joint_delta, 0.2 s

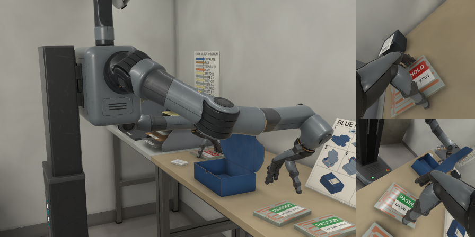R joints 32 60 -33 79 105 -85 -90, 530 -342 908, 0 0 -100, -19 98 0, 96, tips 17 -13 122, 29 104 124, 6 107 125, -18 107 121. L joints 21 23 -5 68 20 -51 7, 655 379 813, 0 1 -100, -100 -7 0, 96, tips 17 17 120, 30 -111 121, 6 -110 122, -18 -109 120. Torso joints 738. Base. Camera -259 -1274 1344, 40 90 -18, 91 -41 -2

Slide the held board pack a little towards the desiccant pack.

R501500500499500500500500t500500500i501502500m500500500r500500500 L503500499495501500500500t500500500i500498498m500496498r500498499 B500500500
